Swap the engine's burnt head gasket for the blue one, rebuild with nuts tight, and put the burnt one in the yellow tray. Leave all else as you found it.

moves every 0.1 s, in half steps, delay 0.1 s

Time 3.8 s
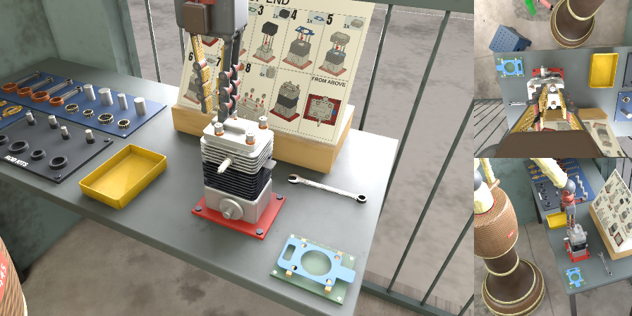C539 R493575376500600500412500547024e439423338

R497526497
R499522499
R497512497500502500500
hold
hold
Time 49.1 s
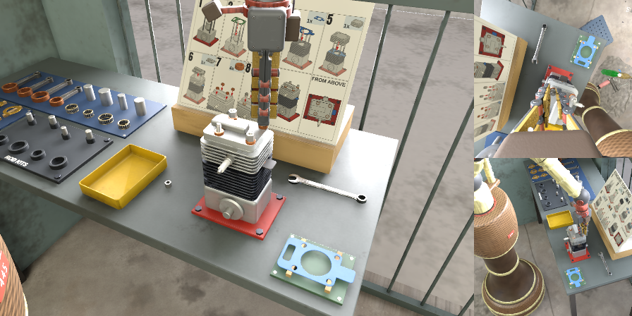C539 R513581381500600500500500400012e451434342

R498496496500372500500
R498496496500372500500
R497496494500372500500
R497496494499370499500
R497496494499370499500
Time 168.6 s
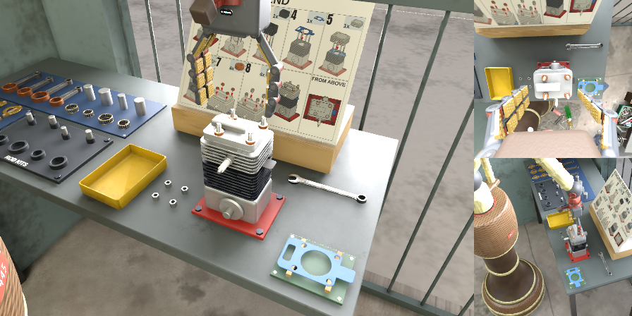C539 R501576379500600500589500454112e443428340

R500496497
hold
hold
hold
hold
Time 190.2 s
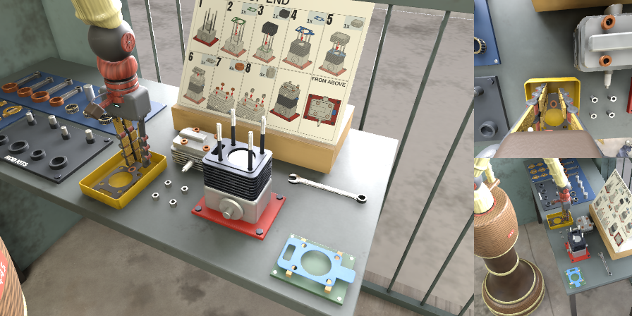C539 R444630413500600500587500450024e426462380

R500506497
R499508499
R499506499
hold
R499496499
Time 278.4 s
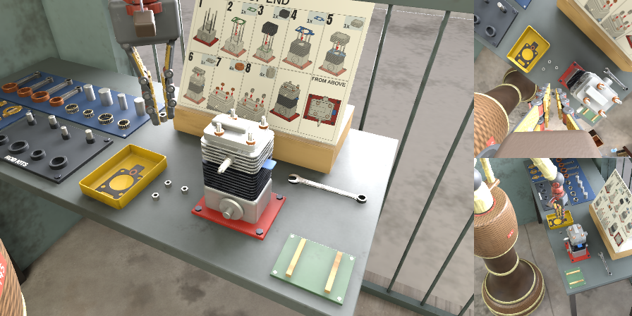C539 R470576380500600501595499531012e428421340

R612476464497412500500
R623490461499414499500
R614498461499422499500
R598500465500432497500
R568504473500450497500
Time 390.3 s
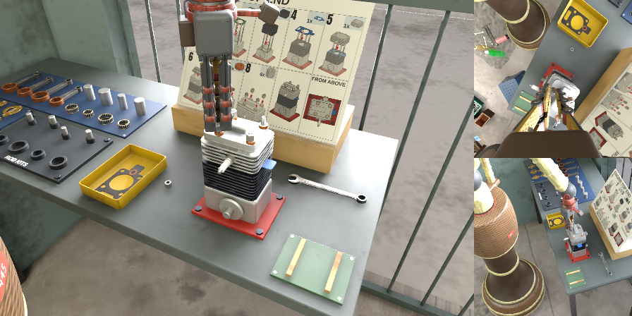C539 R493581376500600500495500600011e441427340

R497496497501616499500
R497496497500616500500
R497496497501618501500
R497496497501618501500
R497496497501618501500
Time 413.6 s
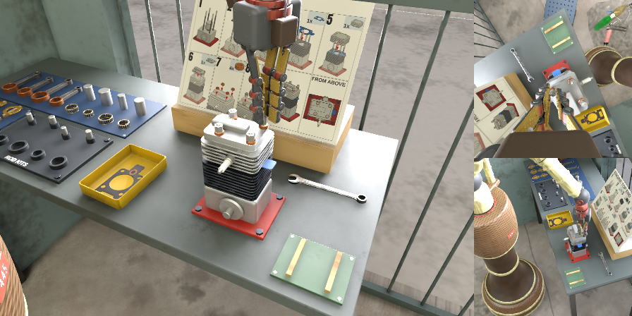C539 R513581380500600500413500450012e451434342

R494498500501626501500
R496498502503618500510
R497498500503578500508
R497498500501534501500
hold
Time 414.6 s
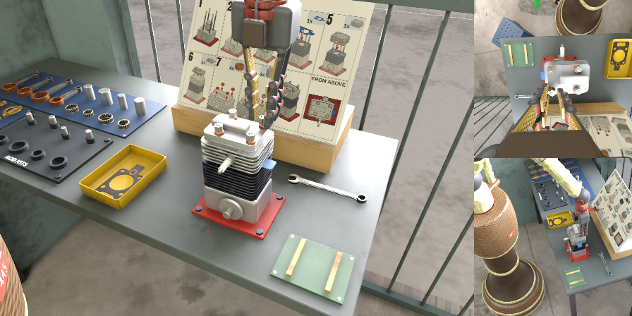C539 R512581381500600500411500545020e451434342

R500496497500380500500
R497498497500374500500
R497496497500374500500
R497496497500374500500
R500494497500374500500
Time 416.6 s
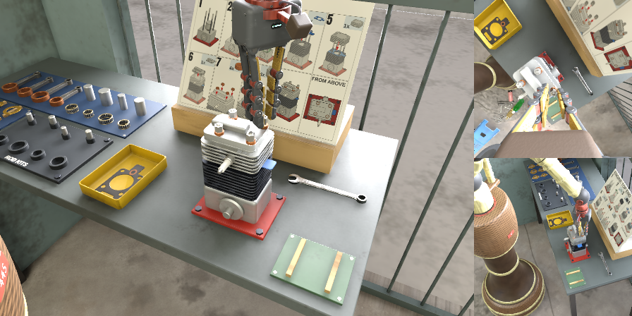C539 R512581381500600500582500557020e451434341

R499496499500374500500
R499496499500382500500
R498496496500422500500
R497496497500466500500
hold
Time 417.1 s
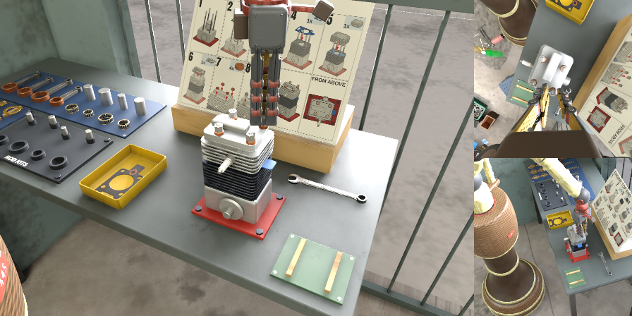C539 R512581381500600500498500600020e451434342

hold
hold
R500498497501500499488
hold
hold
hold
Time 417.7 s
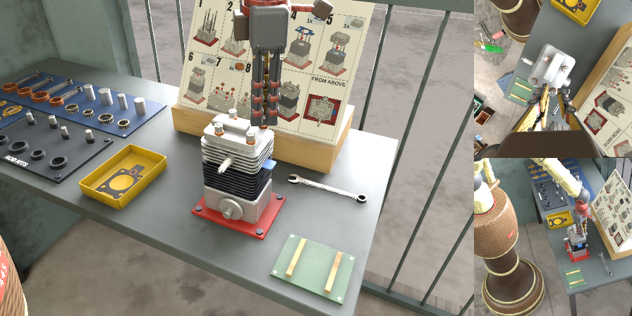C539 R512581381500600500495500600020e451434342

hold
hold
hold
hold
hold
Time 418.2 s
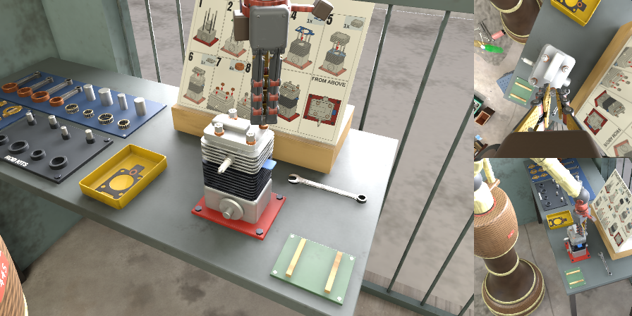C539 R512581381500600500495500600012e451434342

hold
R497496497500526500500
R497496497500574500500
R497496497500610500500
R497496497501624501500
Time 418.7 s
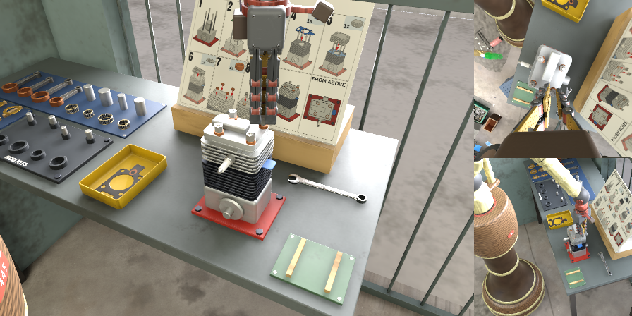C539 R512581381501600500516500599012e451434342

R497496497501626501500
R497496497501626501500
R497496497501626501500
R496496496501626501500
R496496496500628503500
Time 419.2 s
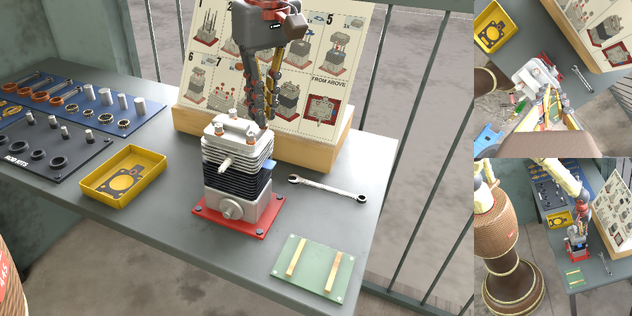C539 R512581381501600500595499532012e451434342

R496496496500626503500
R496496496500626503500
R496496496500626500500
R496496496501628501500
R494496497501626501500
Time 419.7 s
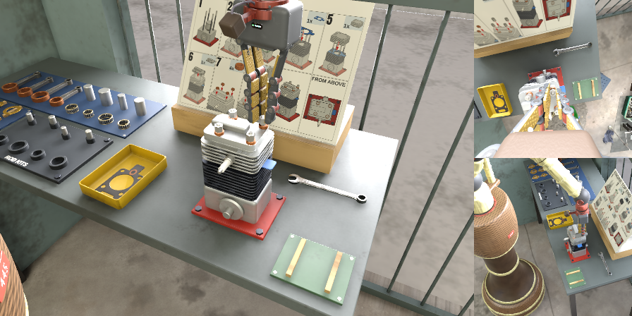C539 R513581381501600500572499431012e451434342

R494496497501626501500
R494496497501626501500
R494496497501628501500
R494496497501626501500
R494496497501626501500
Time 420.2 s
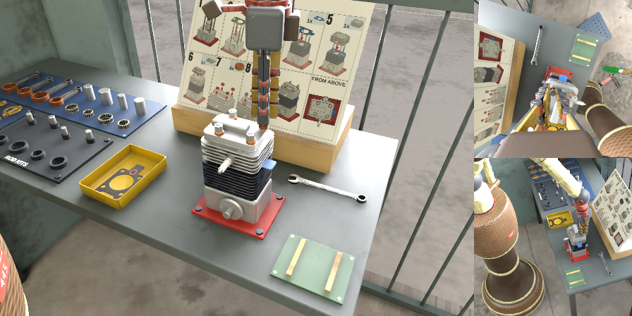C539 R513581381501600500472500404012e451434342

R496496499501626501500
R496496499501626501500
R496496499501626501500
R496496499501626501500
R496496499501628501500
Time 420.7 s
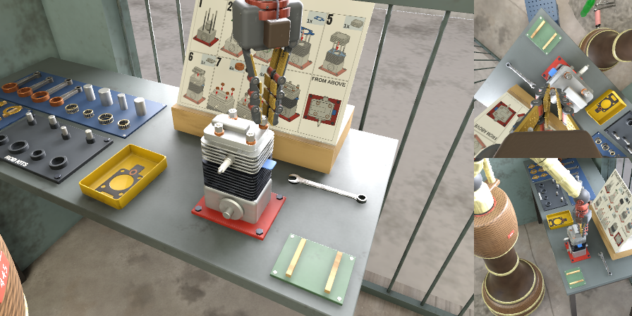C539 R512581380500600500402500480012e451434342

R496496499500602500510
R496496499500554500508
hold
hold
hold
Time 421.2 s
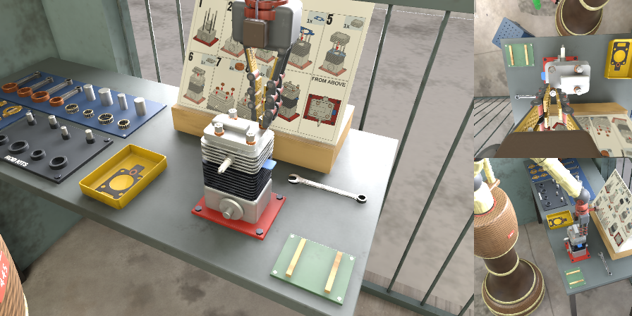C539 R512581381500600499411500547013e451434342

hold
R500496497501474499500
R500496497501428499500
R500496497500390500500
R500496497500376500500
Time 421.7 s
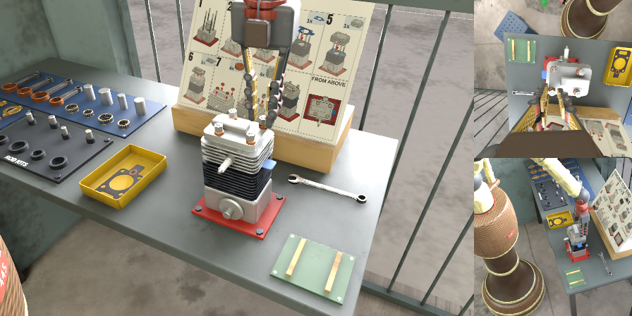C539 R512581381501600500401501517020e451434342

R499496499500374500500
R497496497500374500500
R497496497500374500500
R498496496500374500500
R498496496500374500500
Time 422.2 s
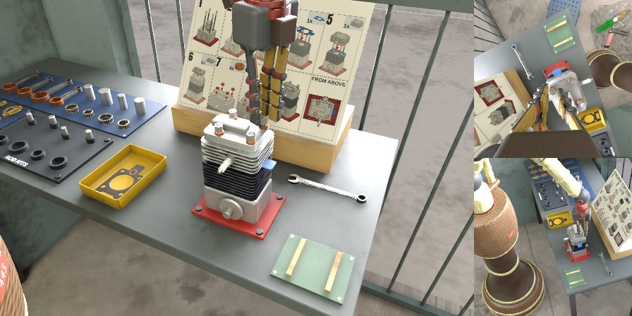C539 R512581381500600500431500428020e451434342

R498496496500374500500
R499496499500374500500
R499496499500372500500
R499496499500372500500
R500496497500374500500
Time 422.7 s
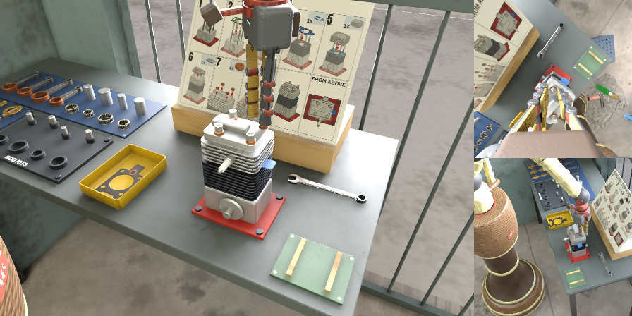C539 R512581381500600500532500405020e451434342

R500496497500374500500
R498498496501374499500
R497498497501374499500
R497496497500374497500
R500494497499374499500
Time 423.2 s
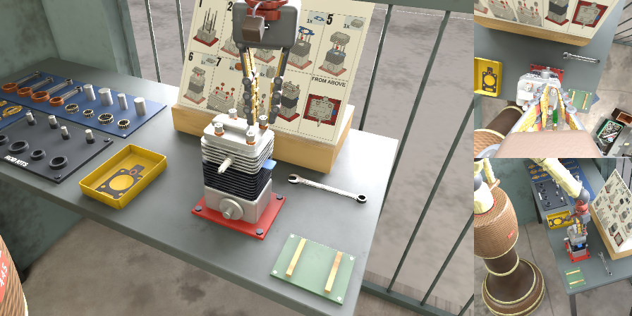C539 R512581381500600500600500496020e451434342

R500496497500374500500
R500496497500374500500
R497496497500374500500
R497496497500372500500
R497496497500372500500
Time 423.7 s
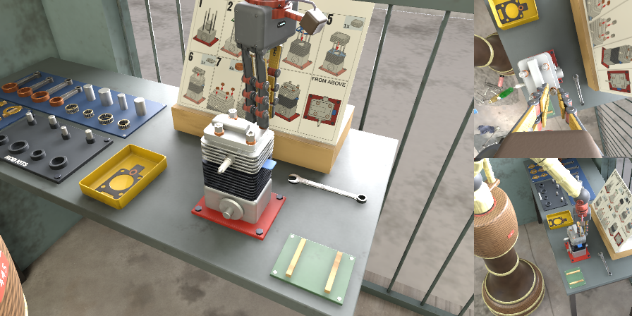C539 R512581381500600500559500581020e451434342

R499496499501400499500
R499496499501448499500
R498496496500484500500
R498496496
hold
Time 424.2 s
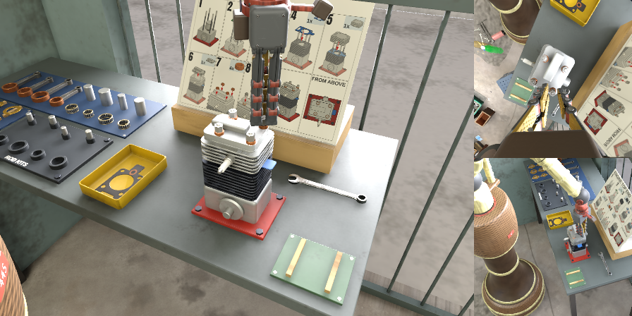C539 R512581381500600500495500600020e451434342

R499498499500502500488
hold
hold
hold
hold
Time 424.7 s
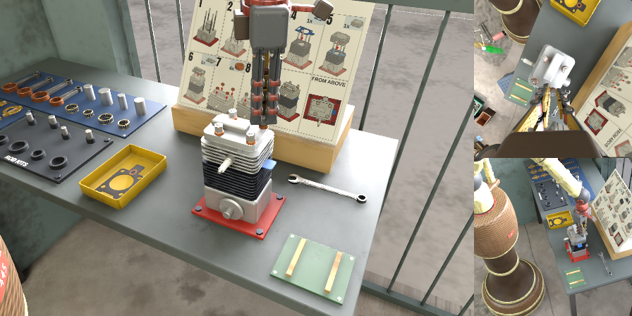C539 R512581381500600500496500600013e451434342

hold
hold
hold
R497496497501508499500
R497496497501548499500
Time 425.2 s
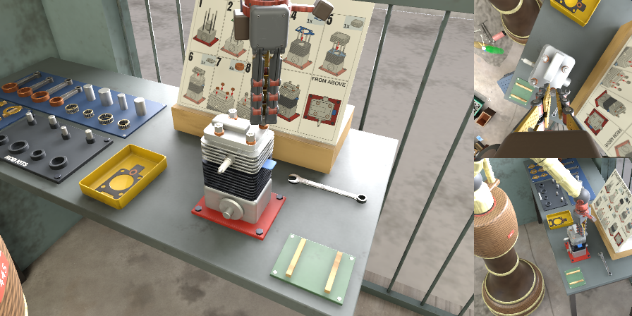C539 R512581381500600500496500600012e451434342

R497496497500592500500
R498496496501620501500
R498496496501626501500
R498496496501626501500
R498496496500626500500
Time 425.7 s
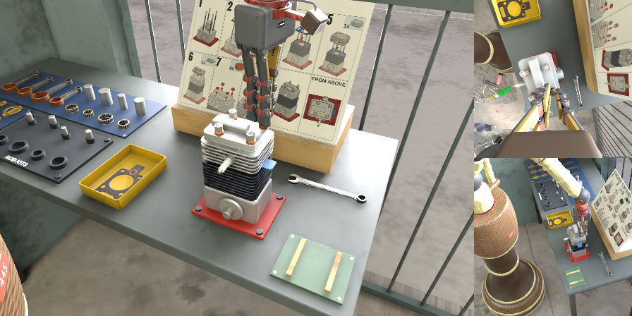C539 R512581381500600500573500569012e451434342

R497496494500626500500
R496496496500626500500
R496496496501626501500
R496496496501626501500
R496496496501628501500
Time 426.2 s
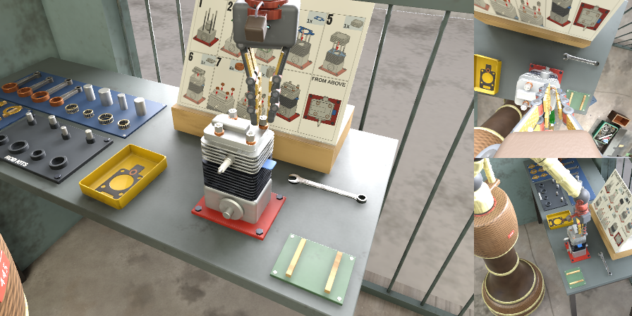C539 R513581381501600500595500468012e451434342

R496496496500628503500
R494496495500626503500
R493496496500626503500
R493496496501626501500
R494496497501626501500
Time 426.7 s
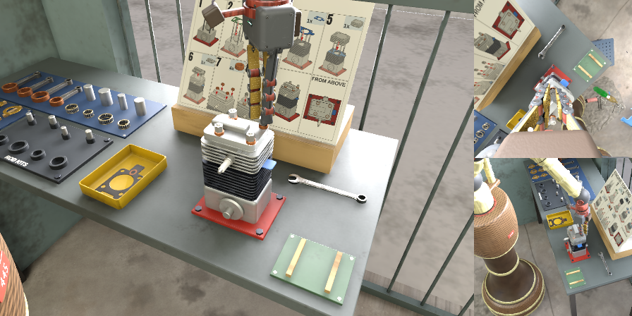C539 R513581381501600500515500401012e451434342

R494496497501626501500
R494496497501626501500
R493496499501626501500
R494496500501626501500
R494496500501626501500
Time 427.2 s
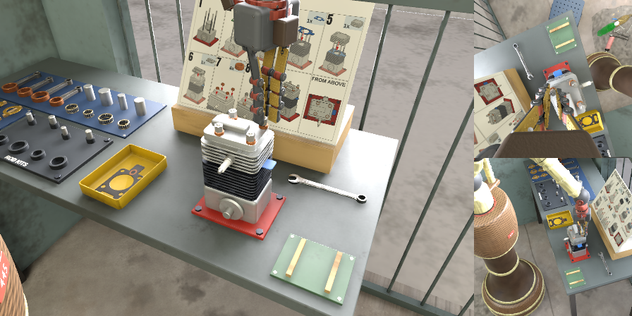C539 R513581380501600500413500450012e451434342

R494496500501626501500
R496496499501628501500
R496496499501620501510
R497496500501578501508
hold
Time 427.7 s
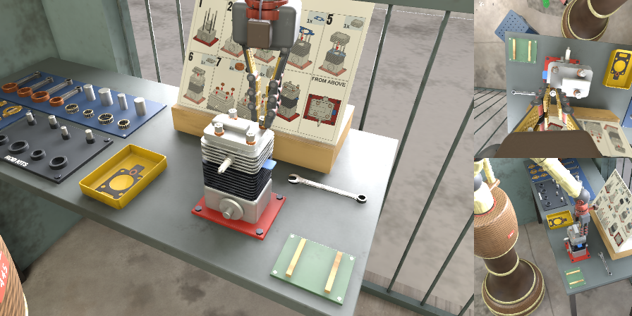C539 R512581380500600500409500541012e451434342

R497496500501506499500
hold
hold
R498496496501490501500
R500496494501450501500
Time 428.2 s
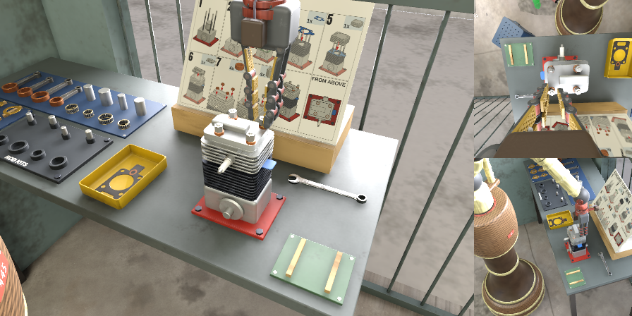C539 R512581381501600500411501546020e451434342

R500496497500406500500
R499496499500380500500
R497496497500374500500
R497496497500374500500
R498496496500374500500
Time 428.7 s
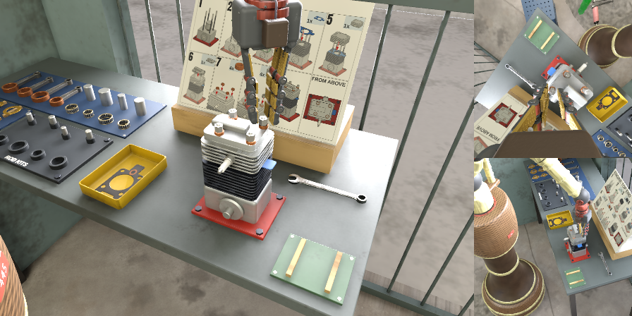C539 R512581381500600500407500464020e451434342

R500496497500374500500
R500496497500374500500
R499498499500374500500
R497498497500372500500
R497496497501372499500
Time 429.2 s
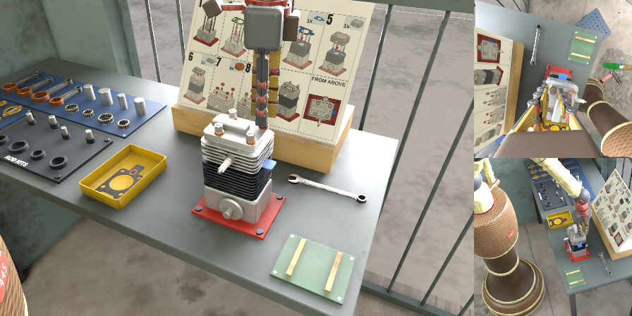C539 R512581381500600500489500401020e451434342

R500496497501374499500
R500496497500374500500
R498496496500374500500
R499496499500374500500
R497496497500374500500
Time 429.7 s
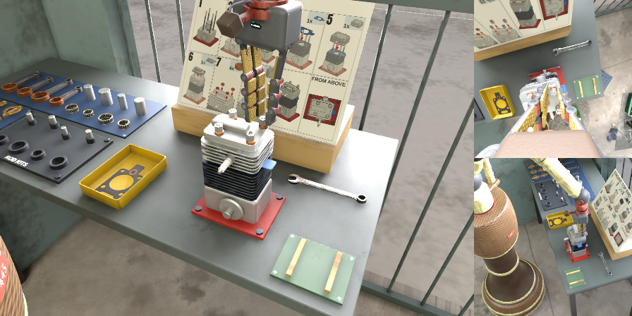C539 R512581381500600500583500445020e451434342

R497496497499374499500
R500496497501374499500
R500496497501374499500
R500496497500374500500
R497496497500374500500
